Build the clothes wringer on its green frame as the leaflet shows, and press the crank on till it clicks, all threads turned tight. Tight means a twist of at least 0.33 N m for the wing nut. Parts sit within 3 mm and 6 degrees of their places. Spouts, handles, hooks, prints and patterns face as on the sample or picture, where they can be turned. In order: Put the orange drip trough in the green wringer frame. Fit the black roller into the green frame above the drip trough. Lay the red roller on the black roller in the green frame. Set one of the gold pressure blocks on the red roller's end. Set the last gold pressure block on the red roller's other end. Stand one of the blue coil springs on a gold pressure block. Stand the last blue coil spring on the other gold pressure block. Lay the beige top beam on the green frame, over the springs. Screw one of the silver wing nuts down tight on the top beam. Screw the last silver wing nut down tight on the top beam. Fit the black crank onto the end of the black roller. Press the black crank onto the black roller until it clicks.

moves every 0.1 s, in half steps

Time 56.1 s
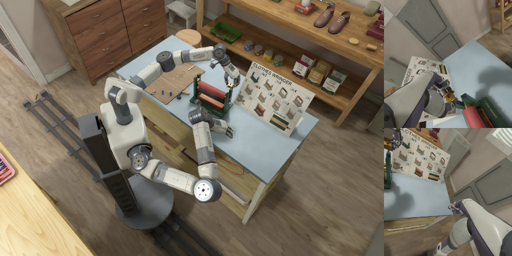C554 R527786445500600500598500521096t515488623i521606624m504606625r487607622l472604602e510763360 L553800546500600500418500558023t515472624i520433625m504434626r487439621l472438609e456772566

hold
hold
L500514500500502500500
L500528500500506500500
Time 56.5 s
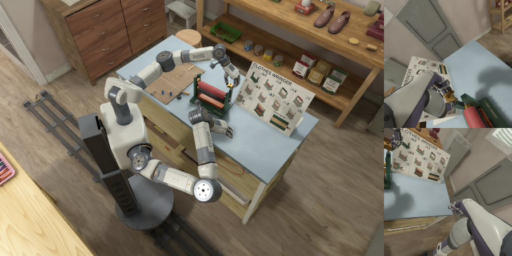C554 R527786445500600500598500521096t515488623i521606624m504606625r487607622l472604602e510763360 L553801546500600500419500558023t515472624i520433625m504434626r487439621l472438609e456772566

L499538497500508500500
L499538497498508499500
L499534497498506499500
L501528498
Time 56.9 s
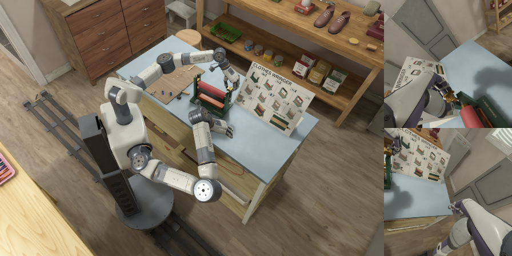C554 R527786445500600500598500521096t515488623i521606624m504606625r487607622l472604602e510763360 L553808545500600499422501562023t515472624i520433625m504434626r487439621l472438609e456777567

L500528500
L500532500
L498542499e495516507
L500544500e493514506
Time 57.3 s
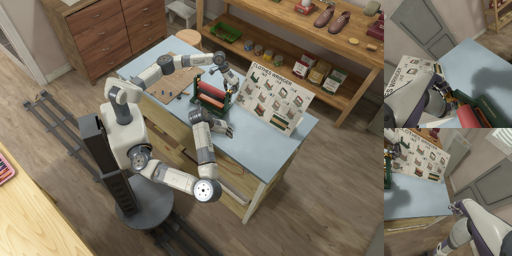C554 R527786445500600500598500521096t515488623i521606624m504606625r487607622l472604602e510763360 L553815545500600499422501562023t515472624i520433625m504434626r487439621l472438609e455780567

L500540500
L500528500
L498516499t499484495i500510497
hold
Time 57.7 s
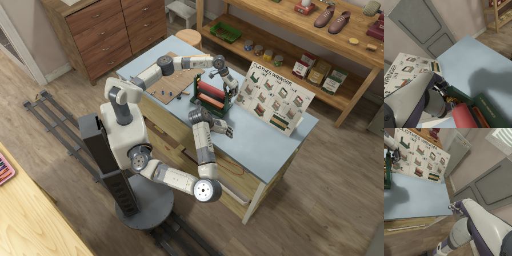C554 R527786445500600500598500521096t515488623i521606624m504606625r487607622l472604602e510763360 L553821545500600499422501562023t515472624i520433625m504434626r487439621l472438609e455782568

hold
hold
L502500501t500488497i500507498m501506498
L502498501t500496499i500502499m500502499
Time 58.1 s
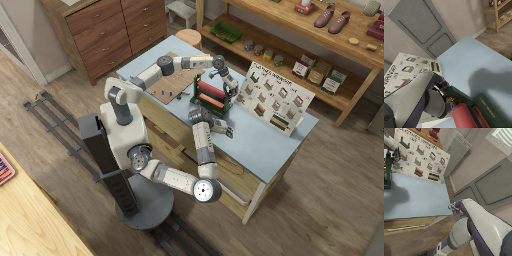C554 R527786445500600500598500521096t515488623i521606624m504606625r487607622l472604602e510763360 L553821545500600499422501562023t515472624i521433625m504434626r487439621l472438609e455782568

Lt500501500i500499500m500499500r500499500l500499500
L500494500t500503500i500497500m500497500r500496500l500496500
L500484500t499505500i500495500m500495500r500494500l500494500
L500468500t500508500i500493500m500493500r500489500l500487500
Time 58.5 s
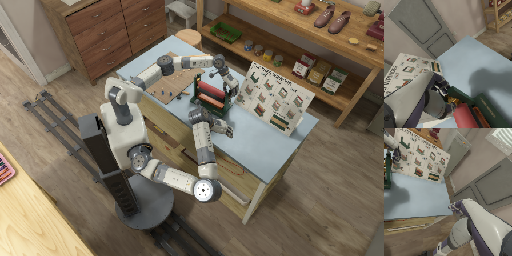C554 R527786445500600500598500521096t515488623i521606624m504606625r487607622l472604602e510763360 L553819545500600499422501562032t515476624i521429625m504430626r487435621l472433609e455782568

L500444500t500506500i500496500r500490500
L498428499t500503500i500499500m500498499
L500432500
L500452500501500503500
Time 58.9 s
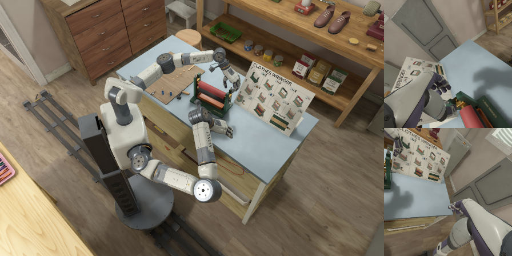C554 R527786445500600500598500521096t515488623i521606624m504606625r487607622l472604602e510763360 L553807545500600499422501562039t515480624i521426625m504426625r487426621l472424609e456777567

L500474500
hold
hold
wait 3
Lt500503501i501495502m500498501r500501500
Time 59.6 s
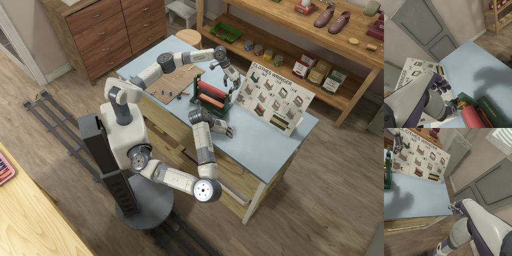C554 R527786445500600500598500521096t515488623i521606624m504606625r487607622l472604602e510763360 L552805545499600500422500562039t515480624i521426625m504426625r487426621l472424609e457775565

Lt500513502i501485502m501490502r501512495l501506499
Lt500524501i502478501m502478502r502530477l504524490
Lt501527498i502475498m502473500r503532457l507537469
Lt501519497i502482497m502478498r502519454l505527458
